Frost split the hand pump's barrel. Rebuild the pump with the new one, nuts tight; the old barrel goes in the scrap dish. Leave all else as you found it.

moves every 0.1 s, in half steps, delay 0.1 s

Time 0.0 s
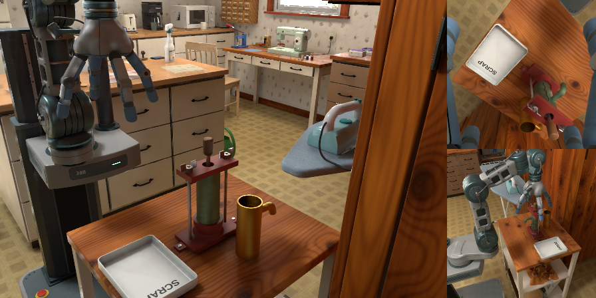C523 R444551429500600500579500561160t500407658i593500658m500593658r407500658e398508480

hold
R500494500
R500480500e500482500
R500464500e500464500
R500452500e500454500
R500452500e502456500
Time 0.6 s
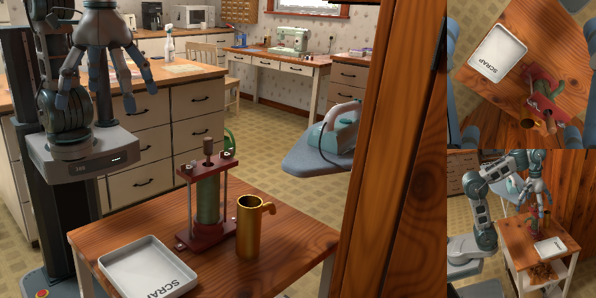C523 R444545429500600500579500561160t500407658i593500658m500593658r407500658e398504480

R500458500e500456500
R500472500e498462502
hold
hold
hold
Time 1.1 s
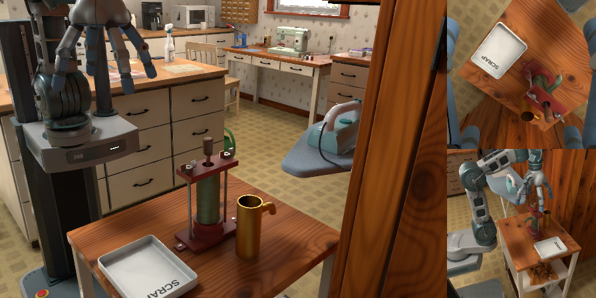C523 R444538429500600500579500561160t500407658i593500658m500593658r407500658e398495480

hold
hold
R506494502t500509500i491500500m500491500r509500500
R516486504t500512500i488500500m500488500r512500500
R534486506t500511500i489500500m500489500r511500500
R552492508t500511499i490500499m500490499r510500499
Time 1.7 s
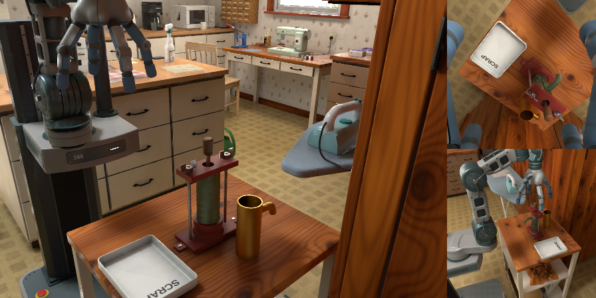C523 R445537429500600500579500561153t500415658i586500658m500586658r414500658e400495480

R570506514500498500500t500511500i489500500m500489500r511500500
R584520518500496500500t500511500i489500500m500489500r511500500
R592536517500496500500t500512500i489500500m500489500r511500500
R594548517500496500500t500511500i489500500m500489500r511500500
R590558517t500511500i489500500m500489500r511500500
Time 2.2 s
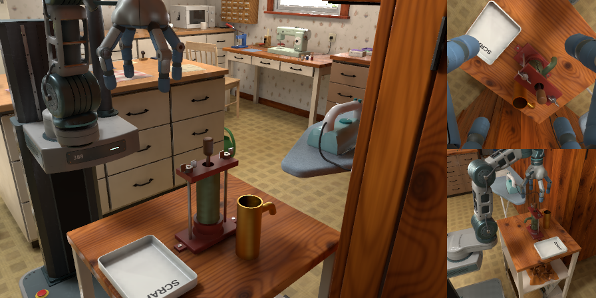C523 R464540433499600500578500562120t500432658i570500658m500570658r430500658e411496477

R588562517500496498500t500505500i489500500m500489500r511500500
R584562516t500505500i496500500m500496500r504500500
R580560516500496498500i496500500m500496500r504500500
R570556514t500509499i489500499m500489499r511500499
R558548512t500501500i498500500m500498500r502500500
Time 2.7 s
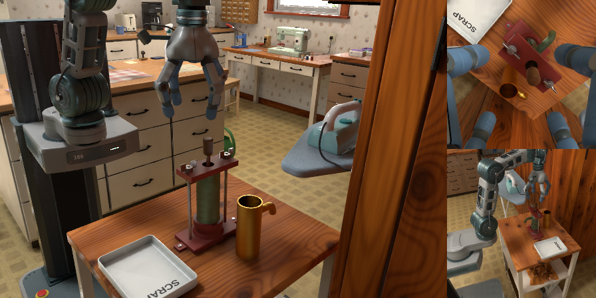C523 R487555437499600500576500565097t500443658i559500658m500559658r441500658e426499475

R542538506
R528528504
R514520502
R506510502
hold
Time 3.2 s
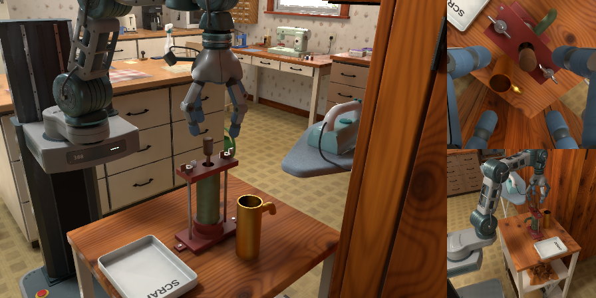C523 R497565439500600500576500565093t500444658i556500658m500556658r444500658e434502473

hold
hold
R498510500
R500520500
R500534500
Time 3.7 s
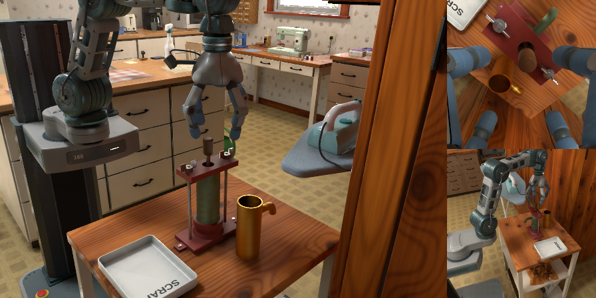C523 R497567439500600500576500565094t500444658i557500658m500556658r444500658e434502474

R500546500
R500556500
R500560500
R500554502
R500542502500498500500
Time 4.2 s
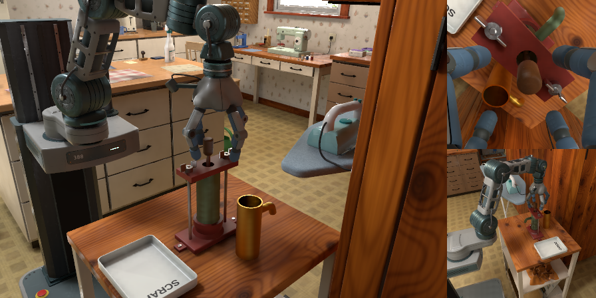C523 R497580439500600500576500565094t500444658i557500658m500556658r443500658e435502473

R500526500
R500516500
R500506508
R502502518498498500500
R498500518498488500500
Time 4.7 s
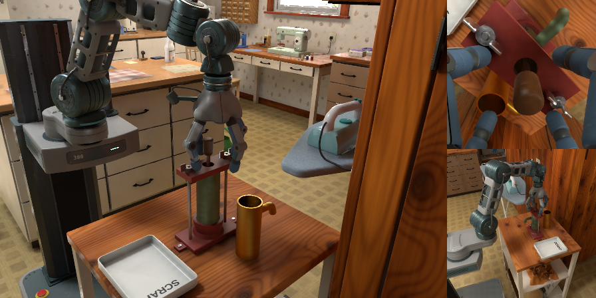C523 R497585440500600500575500566094t500444658i557500658m500556658r443500658e435503472

R494500514500480500500
R490498510502474500500
R486500516502472502500
R482498520502472502500
R478498520502476502500m500499499
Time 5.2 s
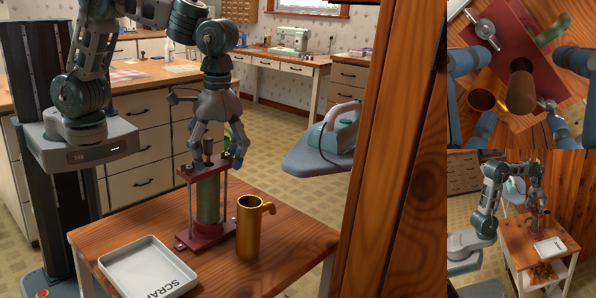C523 R497585443500600500564500577094t500444658i557500658m500557658r443500658e434502474

R486498508500498500500m500499499
R494502506500518500500
R494500508500532500500m500497500
R490500512502538502500m500499501
R484502512502540504500
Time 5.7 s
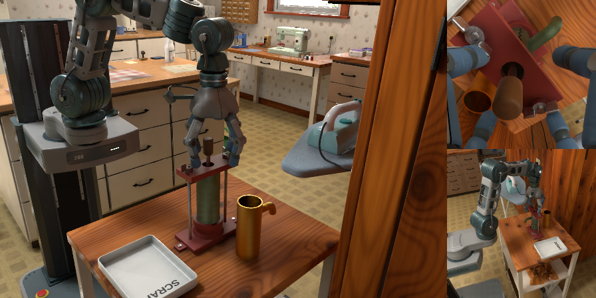C523 R496585444502600499569499573095t500443658i557500658m500556657r443500658e431501475

R482502512502538504500
R490498506500528500500
hold
Rt500498500
hold
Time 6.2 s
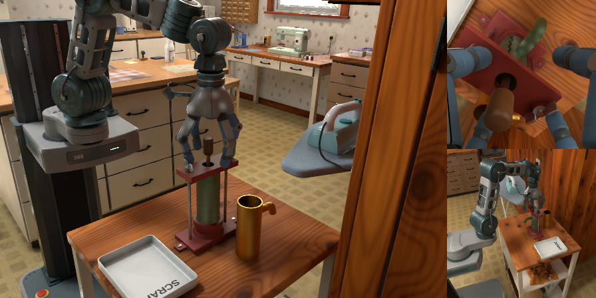C523 R494585446500600500582500557092t500445658i557500658m500556658r443500658e431500476

Rt500497500
R498500500500494500500
R494502502500482500500
R482502496500478500500t500497500
R466500488
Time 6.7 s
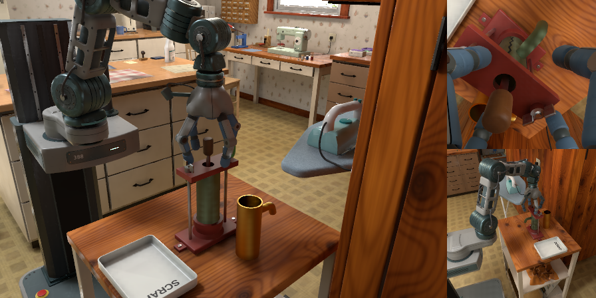C523 R493585447500600500578500563093t500445657i557500658m500557658r443500658e431500476

R460500476
R468500462t500496500m500497499
R492500456m500495499
R516500456m500494499
R536500470
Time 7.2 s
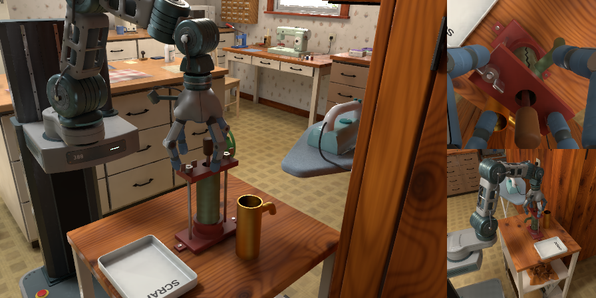C523 R487585439499600500575500566098t500442657i557500658m500559657r443500658e427500474

R550500484m500496500
R552500504m500499500
R544500524t500502500
R528498538t500503500m500504500
R508498546t500505500m500506501
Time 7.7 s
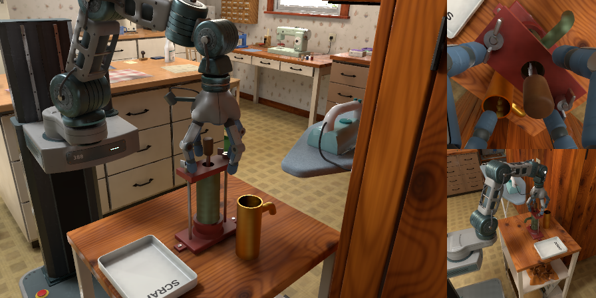C523 R497585439499600500576500565093t500439657i557500658m500550657r443500658e435503471

R486500544t500506500m500507501
R462500538m500507501
R450498518m500506500
R448500494m500503500
R458500474t500498500
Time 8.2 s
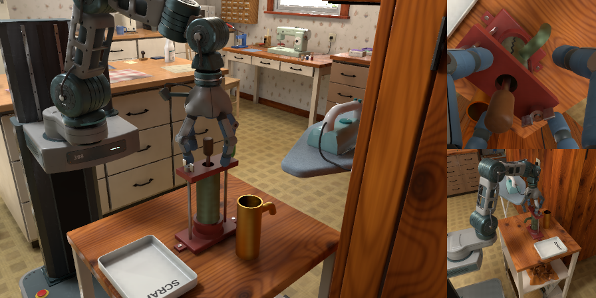C523 R491585446500600499575500566095t500447657i557500658m500561658r443500658e430500476

R474500460t500496500m500497500
R496500456m500494500
R518500458t500495501m500492500
R540500466t500496501m500491500
R552502486t500497500
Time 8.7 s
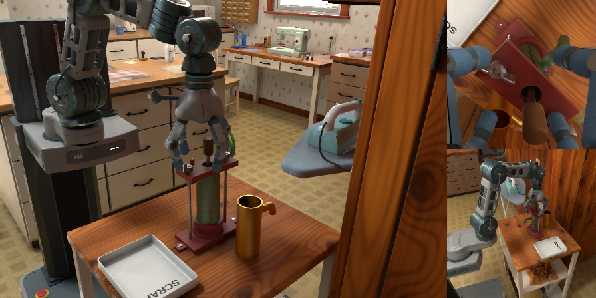C523 R489585438500600500575500566096t500443658i557500658m500558658r443500658e428500473

R552500510
R544500530t500501500
R524500540t500503500m500504500
R504500546t500505500m500506500
R480498542t500506499m500507500
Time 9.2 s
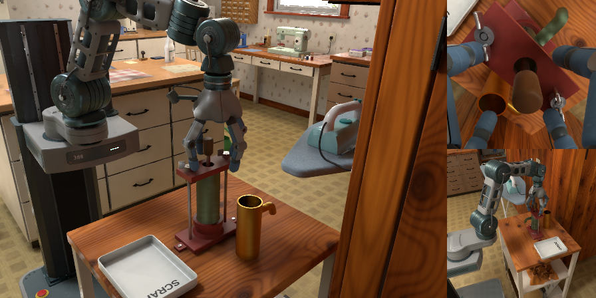C523 R497585441500600500576500565093t500439658i557500658m500551657r443500658e435503473

R458500536t500506499m500507500
R448498514
R448500490t500499500m500502500
R460500470m500499500
R478500460t500496501m500496500
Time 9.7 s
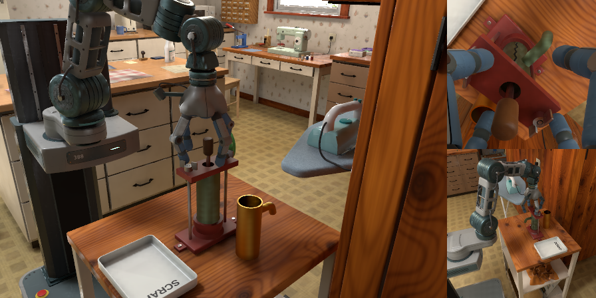C523 R488585445500600499575500566096t500448657i557500658m500563657r443500658e427499476

R502500456t500495501m500494500
R524500460t500495501m500492500
R544500470m500492501
R552502492t500497500m500495500
R550500514t500499500
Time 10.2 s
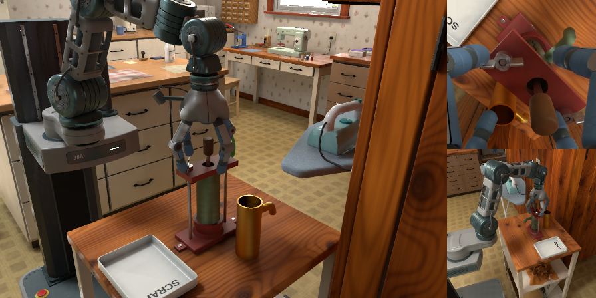C523 R492584436499600501576500565093t500441658i557500658m500554657r443500658e430501471

R540500532t500501500m500502500
R520500542t500503500m500505501
R498500546t500505500m500507501
R476500542t500506500m500507501
R454500532t500505500m500507500
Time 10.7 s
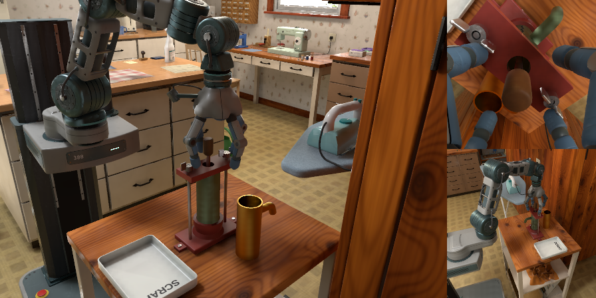C523 R497584443500600499575500566092t500442658i557500658m500553658r443500658e434502474

R448498510m500505500
R450500484
R464500468t500497500m500498500
R482500458t500496500m500495500
R504500456t500495500m500493500
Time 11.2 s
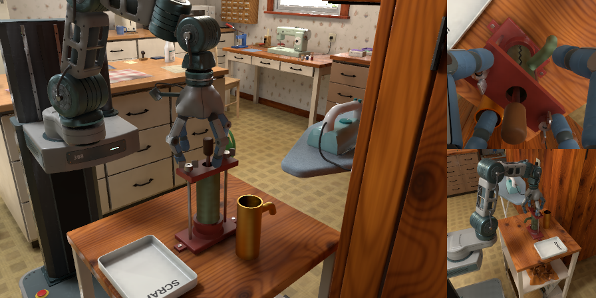C523 R487584443500600500575500566098t500447657i557500658m500564658r443500658e426499475

R528500460m500492500
R548500472t500496500m500492500
R554502498m500496500
R548500520
R536500536t500502500m500503500
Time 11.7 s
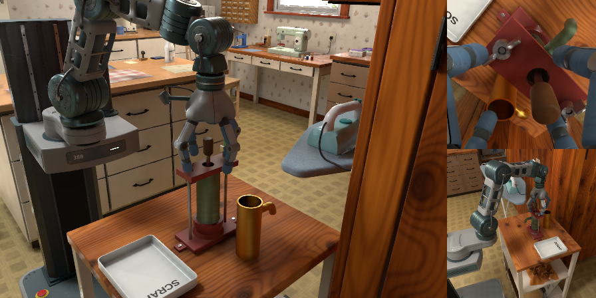C523 R495584437499600500576500565093t500440657i557500658m500551657r443500658e433503471

R516500542m500505500
R494500546t500505500m500507500
R478498540m500507500
R468500530t500504500m500507500
R474498510t500501500m500502500
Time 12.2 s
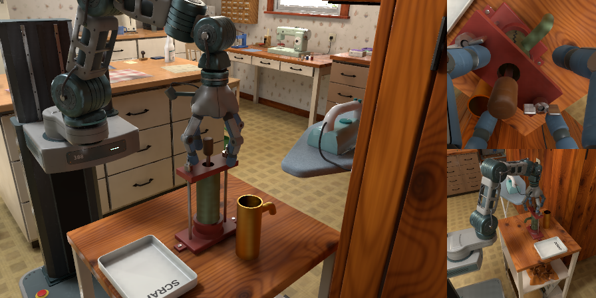C523 R495584446500600500575500566094t500444657i557500658m500557657r443500658e433501475

R482500500
R490500500t500499500m500499500
hold
Rm500499500
Rm500499500
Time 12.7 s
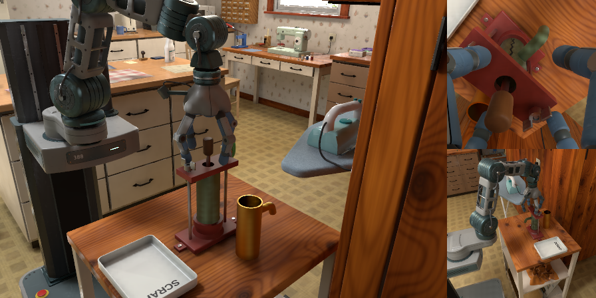C523 R492584447500600500576500565095t500444657i557500658m500558657r443500658e429499476

hold
hold
R498488500
R498476500
R500458500500502500500
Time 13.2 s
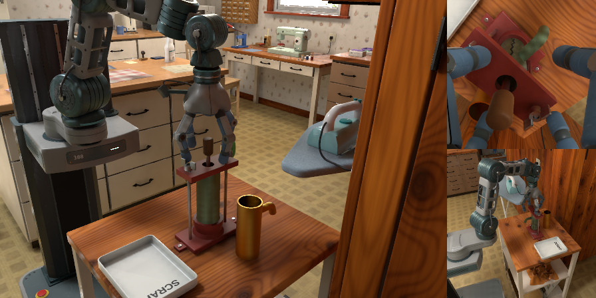C523 R491583446500600500576500565094t500444657i557500658m500557657r443500658e429499476

R500444498500508500500
R496438494500520500500
R492442488500532500500
R484458476500536500500
R476476462500538500500
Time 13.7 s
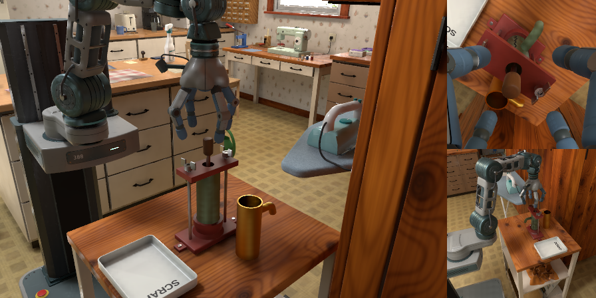C523 R490569445500600500586500552094t500444657i557500658m500557657r443500658e426498478

R468490452500538500500
R468500452500538500500t500506500i494500500m500494500r506500500
R474520460500536500500t500512500i488500500m500488500r512500500
R480542470500532500500t500512500i488500500m500488500r512500500
R486562482500520500500t500512500i488500500m500488500r512500500
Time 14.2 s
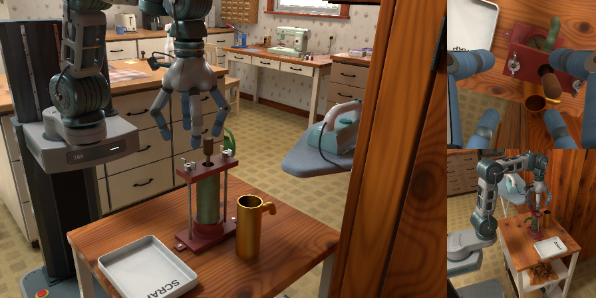C523 R483569434500600500598500521079t500452658i550500658m500550657r450500658e424498475

R494570492t500512500i487500500m500488500r513500500
R498562498t500512500i487500500m500488500r513500500
R500546500t500512500i487500500m500488500r513500500
R500528500t500505500i494500500m500489500r506500500
R500514500t500504500i494500500m500495500r506500500
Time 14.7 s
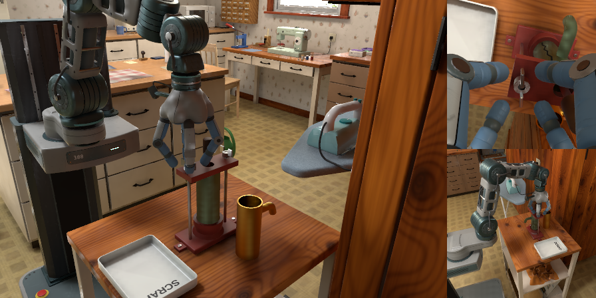C523 R482584432500600500599500515044t500470658i532500658m500533657r468500658e425499472

Ri497500499m500499500r503500499
Rt500505498i492500497m500495498r508500497
Rt500505500i494500500m500495500r506500500
hold
Rt500503501i497500501m500497501r503500501
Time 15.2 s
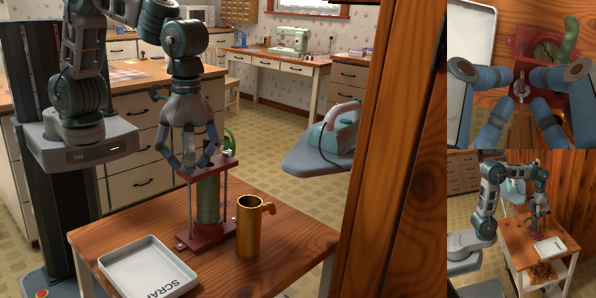C523 R482585432500600500599500515031t500475657i524500657m500526657r476500657e425499472

Rt500505500i495500500m500496500r505500500
Rt500505500i495500500m500495500r505500500
Rt500505500i495500500m500495500r505500500
Rt500505500i495500500m500495500r505500500
Rt500505500i497500500m500495500r505500500
